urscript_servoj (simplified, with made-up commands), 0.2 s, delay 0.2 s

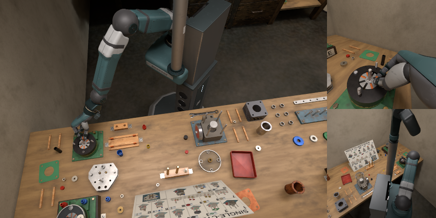R joints -82 56 92 -19 44, 129 696 81, -36 41 -83, 67 73 7, 0, tips 17 39 124, 17 54 126, 6 45 63. Torso joints 674. Base. Camera -423 729 1014, 31 -38 -87, -79 -62 -1
servoj([-1.4227, 0.9749, 1.5984, -0.3291, 0.7748])
rq_move(255)
set_thumb([0.017, 0.039, 0.124])
set_index([0.017, 0.054, 0.126])
set_middle([0.006, 0.045, 0.063])
set_torso([0.674])
set_base([0.000, 0.000, 0.0000])

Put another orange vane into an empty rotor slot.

servoj([-1.4223, 0.9847, 1.5956, -0.3386, 0.7761])
rq_move(254)
set_thumb([0.018, 0.051, 0.120])
set_index([0.019, 0.042, 0.121])
set_middle([0.006, 0.045, 0.062])
set_base([0.000, 0.000, -0.0003])
